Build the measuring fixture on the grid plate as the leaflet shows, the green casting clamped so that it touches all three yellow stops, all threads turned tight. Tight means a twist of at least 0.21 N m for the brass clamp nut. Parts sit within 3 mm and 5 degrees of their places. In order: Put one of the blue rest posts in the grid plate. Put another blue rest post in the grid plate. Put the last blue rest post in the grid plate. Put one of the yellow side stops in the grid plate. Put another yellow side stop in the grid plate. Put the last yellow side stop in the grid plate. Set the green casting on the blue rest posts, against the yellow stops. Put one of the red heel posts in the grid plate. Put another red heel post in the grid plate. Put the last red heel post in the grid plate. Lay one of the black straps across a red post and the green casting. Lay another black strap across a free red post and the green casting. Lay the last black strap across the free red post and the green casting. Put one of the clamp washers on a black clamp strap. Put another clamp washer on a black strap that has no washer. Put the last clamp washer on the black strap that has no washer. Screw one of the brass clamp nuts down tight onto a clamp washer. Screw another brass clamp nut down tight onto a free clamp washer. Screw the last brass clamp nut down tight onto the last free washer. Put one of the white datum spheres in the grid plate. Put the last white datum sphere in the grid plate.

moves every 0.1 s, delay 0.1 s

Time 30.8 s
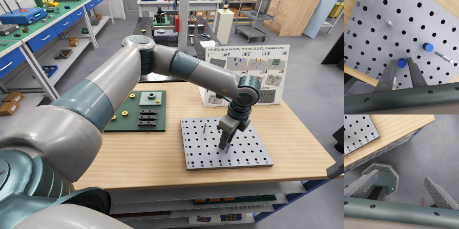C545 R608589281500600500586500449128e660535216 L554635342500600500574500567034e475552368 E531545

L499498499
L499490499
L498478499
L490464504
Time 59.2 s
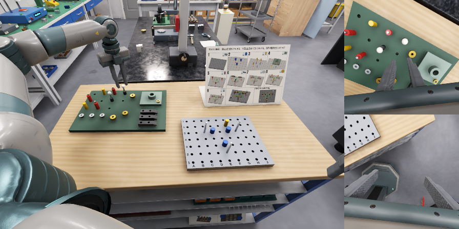C545 R608589281500600500586500449128e660535216 L432615418501600499579500561030e385547346 E531545

L434512523501495501500e496503497
L439517522501495501500e500503500
L449522518501496501500
L464524512501496501500
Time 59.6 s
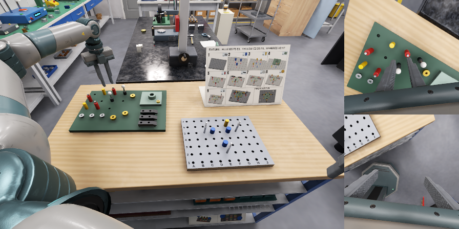C545 R609589281500600500586500449128e661535216 L412620426501600499576500565030e384549346 E531545

L479520507
L491513503
hold
hold
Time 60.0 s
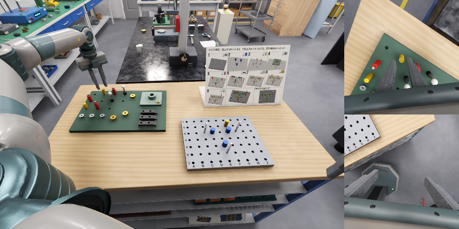C545 R609589281500600500586500449128e661535216 L404626429500600500574500567030e384551346 E531545

hold
L500499498
hold
L500500498
L501504498
L502509498
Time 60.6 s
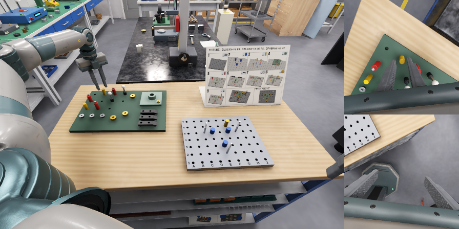C545 R609589281500600500586500449128e661535216 L404627429500600500574500567030e384551346 E531545

L502515498
L501517498
L500514499
L500510499
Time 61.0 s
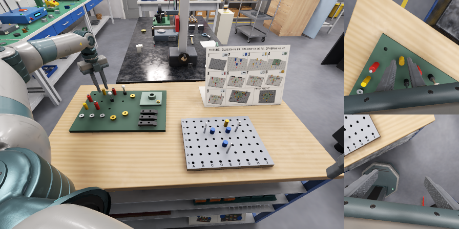C545 R609589281500600500586500449128e661535216 L404632428500600500574500567030e384552346 E531545

hold
hold
hold
hold
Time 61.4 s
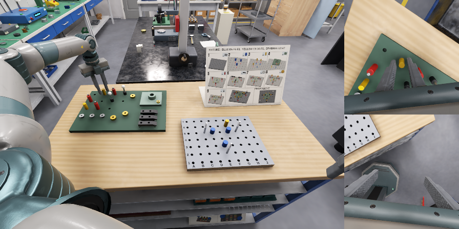C545 R609589281500600500586500449128e661535216 L404634429500600500574500567030e385553346 E531545

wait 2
L502498498
hold
L502497498
hold
L501498498
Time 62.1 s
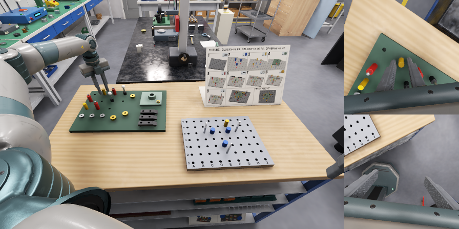C545 R609589281500600500586500449128e661535216 L405634428500600500574500567030e385553346 E531545

hold
hold
L500498498500500500470
hold
hold
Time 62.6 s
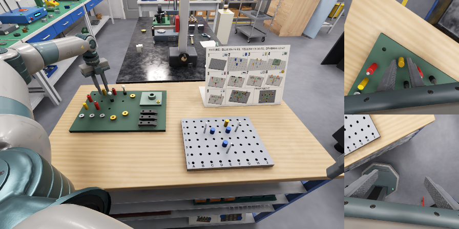C545 R609589281500600500586500449128e661535216 L405633428500600500574500567014e384553346 E531545

hold
L500495499
L500485499
L502470498
L506452495
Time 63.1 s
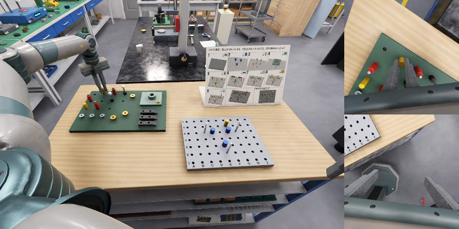C545 R609589281500600500586500449128e661535216 L405630428500600500574500567014e384552346 E531545

L512440491
L523439483
L535446474
L547460467e496488496
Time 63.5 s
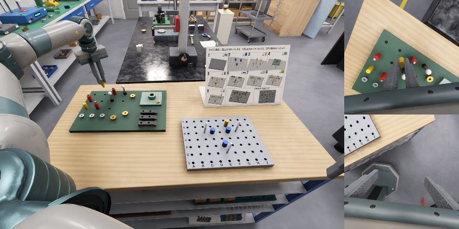C545 R609589281500600500586500449128e661535216 L411612424500600501574499567014e382548344 E531545

L555473462
L560485458
L562493456
L563497456
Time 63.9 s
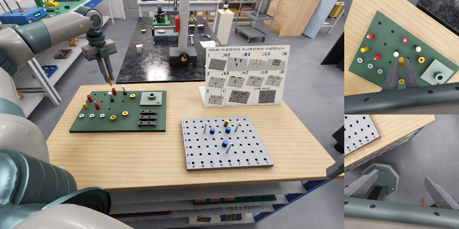C545 R609589282500600500586500449128e660535216 L429606413499600501574500567014e380546342 E531545

L563499456
L564499456e515495512
L564499455
L564499455
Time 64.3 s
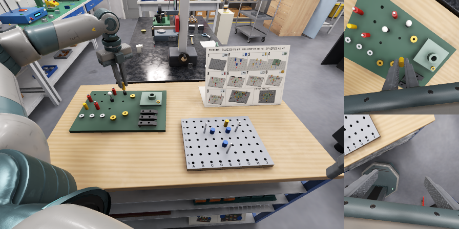C545 R608589281500600500586500449128e660535216 L449605400499600501574500567014e383544345 E531545

L564500455
L564500456
L564500456e534492523
L563500456e538491524
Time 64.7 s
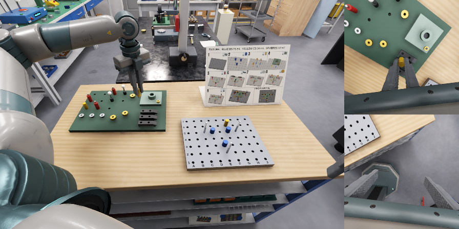C545 R608589281500600500586500449128e660535216 L469605386499600501574500567014e392542351 E531545

L563499455e541489524
L563499455
L563499456
L563500456
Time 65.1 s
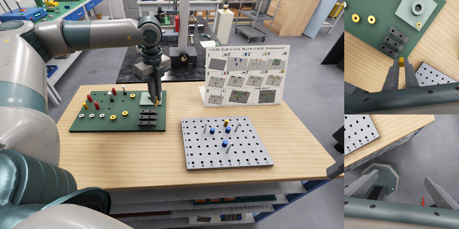C545 R608589281500600500586500449128e660535216 L489605373499600501574500567014e405539359 E531545

L562501457e558491522
L562502457
L562504457
L562508456
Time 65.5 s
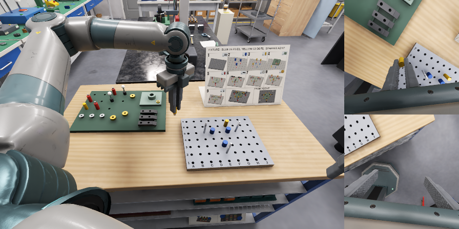C545 R608589281500600500586500449128e660535216 L509606360499600500574500567014e425537366 E531545

L561513457
L559519459e571505509
L554527462e566510506
L546536467e557517504
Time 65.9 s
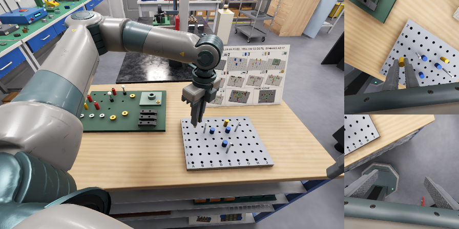C545 R608589281500600500586500449128e660535216 L528612347499600500574500567014e447538369 E531545

L535541474e546523502
L522538483
L512530491
L504518496
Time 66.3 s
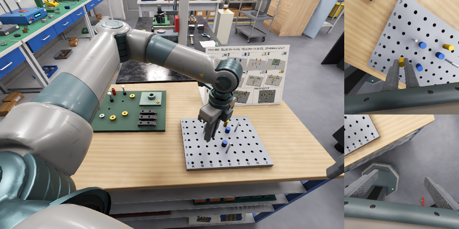C545 R608589281500600500586500449128e660535216 L537624340499600500574500567014e459544370 E531545

hold
hold
hold
hold
hold
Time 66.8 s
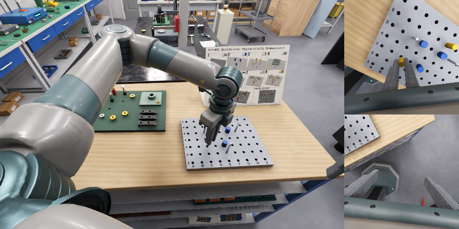C545 R608589281500600500586500449128e660535216 L538627340500600500574500567014e459546370 E531545

hold
L498500500
hold
L498500500
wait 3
L497500500
L497501501
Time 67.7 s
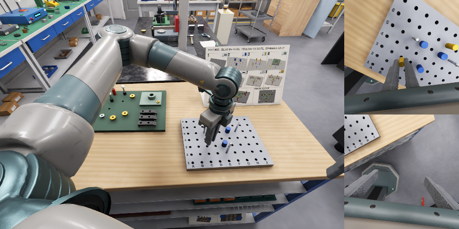C545 R608589281500600500586500449128e660535216 L537627340500600500574500567014e459546370 E531545

L497503501
L498505500
L498506500
L499507499
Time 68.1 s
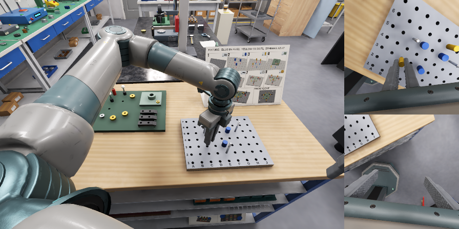C545 R608589281500600500586500449128e660535216 L537628341500600500574500567014e459547370 E531545

L499507499
L499507499
L498507500
L498507500
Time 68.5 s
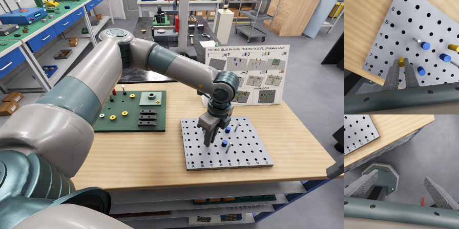C545 R608589281500600500586500449128e660535216 L537631341500600500574500567014e459549370 E531545

L498506500
hold
hold
L498501500
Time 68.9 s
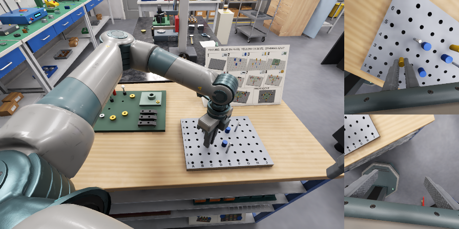C545 R608589281500600500586500449128e660535216 L537632341500600500574500567014e459550370 E531545

hold
hold
L499499500500500500500
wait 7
L499499500500500500516
hold
hold
hold
hold
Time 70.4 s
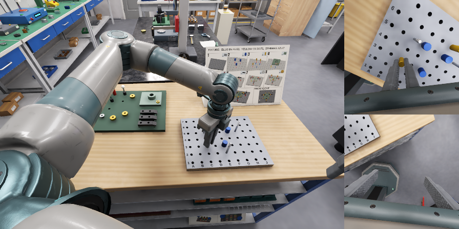C545 R608589281500600500586500449128e660535216 L537632341500600499574500567014e459550370 E531545

hold
L499499499
L498491499
L497481499
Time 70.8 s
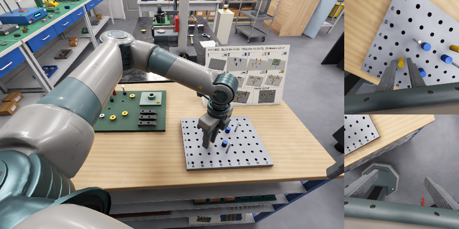C545 R608589281500600500586500449128e660535216 L537632341500600500574500567030e459549370 E531545

L485471505
L468466511
L452468518
L441476522
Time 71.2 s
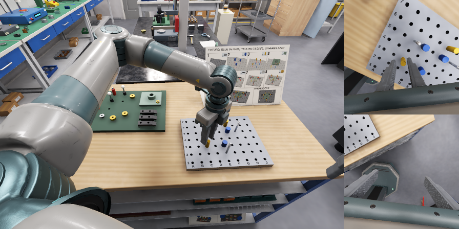C545 R608589281500600500586500449128e660535216 L532624343500600500574500567030e449544370 E531545

L435484525e428492492
L433489526
L432493526
L431495525
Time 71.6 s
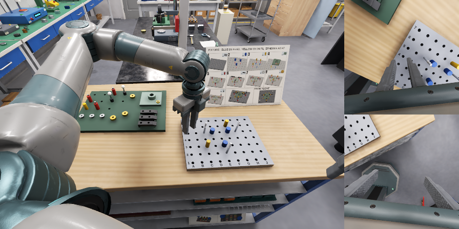C545 R608589281500600500586500449128e660535216 L512618351501600500574500567030e426543367 E531545

L431497525
L431498526e431504472
L432499526
L432499526
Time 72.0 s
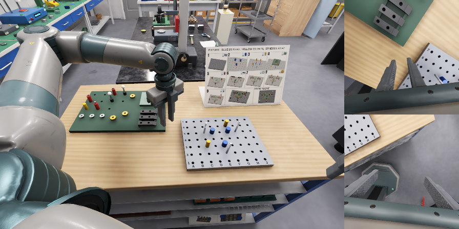C545 R608589281500600500586500449128e660535216 L490618359501600499574500567030e402544358 E531545

L432499525
L432499525
L431499526
L432500526
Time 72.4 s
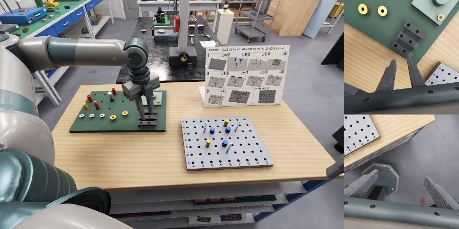C545 R608589281500600500586500449128e660535216 L469617368501600499574500567030e384547346 E531545

L432499526
L432499525
L432499525
L432499525
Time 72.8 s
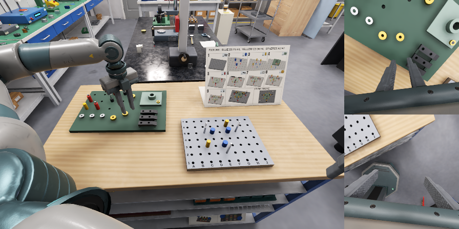C545 R609589282500600500586500449128e660535216 L448618376501600499574500567030e371550334 E531545

L432499526
L432499526
L432499526
L432499525
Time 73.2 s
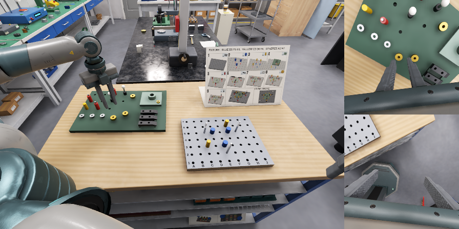C545 R609589282500600500586500449128e661535216 L426618385501600499574500567030e364552325 E531545

L432501525
L432503525
L437510524
L442516522
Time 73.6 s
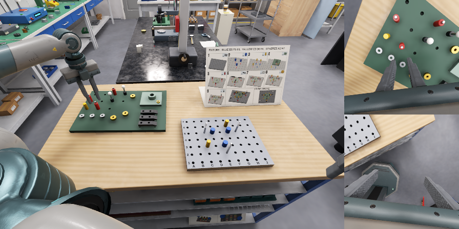C545 R609589282500600500586500449128e661536216 L405618393501600499574500567030e361552320 E531545

L457520516e499504498
L472521510e500504500
L486516505e501503501
Le501501501
